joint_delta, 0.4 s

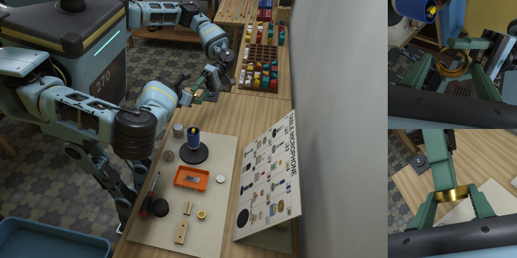R joints 100 18 -111 121 -155 45 -107, 373 104 238, 39 68 -62, 87 -48 2, 51. L joints 89 49 -100 93 -25 67 -14, 381 121 246, -45 -82 -35, -19 -30 94, 66. Torso joints 500. Base. Camera 582 -687 889, -18 68 -71, 97 24 -2

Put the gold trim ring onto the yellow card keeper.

R500500500500500500500490 L498497500504498492502500 B500500500
